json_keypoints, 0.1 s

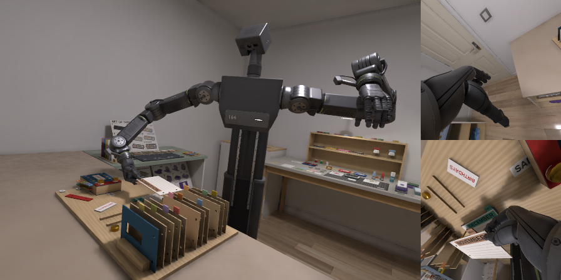R 328 -389 101, 25 96 -12, -6 -11 -99, 0, tips 13 35 104, 20 44 106, 6 44 105, -8 35 47, -18 35 43. L 396 360 419, 0 0 -100, -100 0 0, 81, tips 13 10 103, 18 -89 104, 3 -90 105, -11 -90 102, -24 -88 86. Base. Camera 1102 124 400, -96 -27 -12, -28 95 10
{"right": {"points": [298.4, -504.7, 115.6, 328.8, -388.3, 110.6, 327.5, -390.5, 90.8], "thumb": [12.7, 35.0, 103.9], "index": [20.0, 43.5, 105.5], "middle": [5.5, 44.2, 105.1], "ring": [-8.5, 34.9, 47.2], "little": [-18.0, 34.6, 43.0]}, "left": {"points": [395.8, 359.9, 539.2, 345.2, 359.8, 419.3, 445.8, 359.8, 419.1], "thumb": [12.6, 10.4, 103.3], "index": [17.7, -89.1, 104.2], "middle": [3.3, -89.6, 105.2], "ring": [-10.5, -90.1, 102.1], "little": [-23.6, -87.9, 85.7]}, "base": [0.0, 0.0, 0.000]}

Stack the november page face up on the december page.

{"right": {"points": [298.0, -505.5, 103.5, 328.5, -389.1, 98.4, 327.1, -391.4, 78.6], "thumb": [20.6, 75.9, 73.9], "index": [13.2, 19.8, 91.5], "middle": [2.9, 23.2, 91.3], "ring": [-8.7, 34.7, 47.4], "little": [-17.5, 33.8, 43.6]}, "left": {"points": [395.9, 360.0, 539.2, 345.3, 359.7, 419.3, 445.9, 359.7, 419.1]}, "base": [0.0, 0.1, 0.000]}
